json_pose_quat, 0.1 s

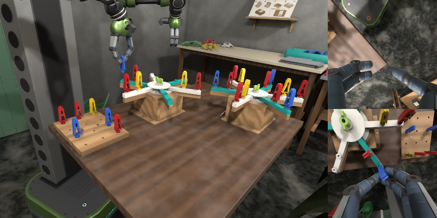R 265 49 189, 1 -9 -100, -31 -95 8, 0, tips 0 -9 144, 12 13 147, -12 2 144. L 303 441 206, 0 0 -100, -47 88 0, 37, tips 0 28 130, 12 -27 131, -12 -26 131. Base. Camera 770 -590 354, -40 82 -42, 89 46 5
{"right": {"position": [0.265, 0.049, 0.189], "rotation": [0.043, 0.987, -0.156, 0.013], "gripper": 0.000, "thumb": [0.000, -0.009, 0.144], "index": [0.012, 0.013, 0.147], "middle": [-0.012, 0.002, 0.144]}, "left": {"position": [0.303, 0.441, 0.206], "rotation": [0.001, 0.241, -0.971, 0.000], "gripper": 0.037, "thumb": [0.000, 0.028, 0.130], "index": [0.012, -0.027, 0.131], "middle": [-0.012, -0.026, 0.131]}, "base": [0.000, 0.000, 0.000]}

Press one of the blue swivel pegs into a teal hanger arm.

{"right": {"position": [0.264, 0.059, 0.175], "rotation": [0.043, 0.982, -0.182, 0.011], "thumb": [0.000, -0.002, 0.141], "index": [0.012, 0.000, 0.142], "middle": [-0.012, 0.001, 0.143]}, "left": {"gripper": 0.038}}
